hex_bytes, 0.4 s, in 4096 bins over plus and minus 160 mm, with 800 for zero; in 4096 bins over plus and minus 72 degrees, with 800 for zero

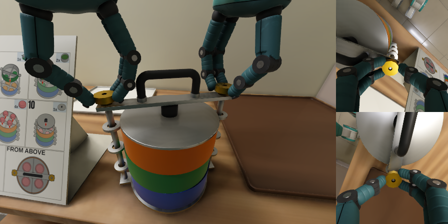R 91 68 204, -1 100 4, -41 -4 91, 18, tips 0 -17 145, 12 18 146, -12 18 146. L -89 67 170, 4 100 3, -86 5 -50, 19, tips 0 18 145, 12 -18 146, -12 -19 146. Base. Head -1 30. Camera 260, 0 50 87, 100 0 0

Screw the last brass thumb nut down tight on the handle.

82380E7F78057C5D97F8D8008008008008008008008008007F97F880680280A8E6F63800800800800800800800800800800800800800800
